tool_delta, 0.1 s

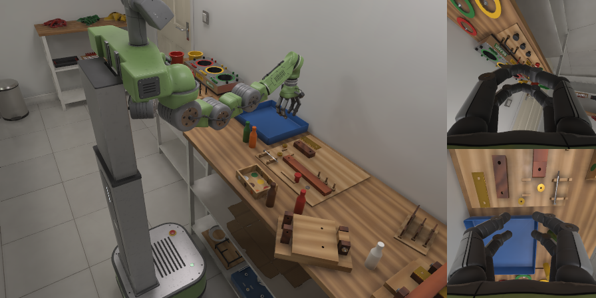R 342 762 1342, 5 100 -7, -85 0 -53, 35, tips 18 -25 146, 18 26 147, -18 25 146, -18 -26 147. L -295 707 1712, 33 71 62, -93 35 9, 0, tips 18 5 140, 18 -3 143, -18 -4 140, -18 5 141. Base. Camera 961, 2 59 80, 100 -4 0

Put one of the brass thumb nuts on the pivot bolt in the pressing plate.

R498500522500500500501t500500501i500500500m500500500r500500499 L514507515t500479484i500534471m500532474r500467473 B500500500
